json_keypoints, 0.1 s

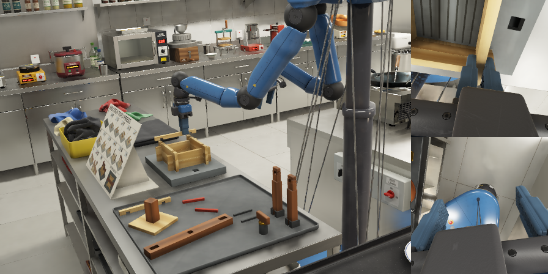R 325 -302 160, 24 -8 -97, -32 -95 0, 94. L 591 111 141, 0 0 -100, 69 -72 0, 11. Base. Camera -118 1855 719, 32 -90 -31, -95 -31 -7
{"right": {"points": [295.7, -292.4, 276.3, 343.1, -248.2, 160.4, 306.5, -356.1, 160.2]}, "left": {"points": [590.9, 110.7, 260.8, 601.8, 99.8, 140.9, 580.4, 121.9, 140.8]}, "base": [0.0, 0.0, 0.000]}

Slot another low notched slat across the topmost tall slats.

{"right": {"points": [295.4, -291.9, 276.5, 342.9, -247.6, 160.6, 306.3, -355.6, 160.5]}, "left": {"points": [592.7, 109.0, 253.5, 600.0, 101.4, 133.6, 586.1, 115.8, 133.5]}, "base": [-0.1, 0.2, 0.000]}
